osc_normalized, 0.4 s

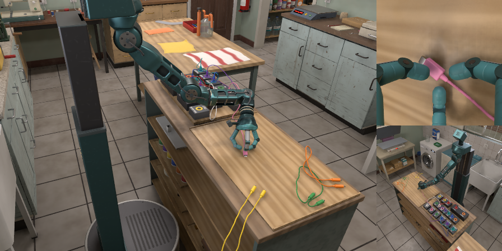R 488 -275 898, -21 -40 -89, 40 79 -45, 28, tips 0 -22 136, 19 11 137, -19 11 137. Base. Camera -170 -1155 1717, 34 77 -54, 92 -39 1

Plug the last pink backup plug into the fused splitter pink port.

[0.002, 0.002, -0.043, 0.000, 0.000, 0.000, 0.62, 0.000, 0.000, 0.000, 0.000, 0.000, 0.000, 0.000, 0.000, 0.000, 0.000, 0.000, 0.000]
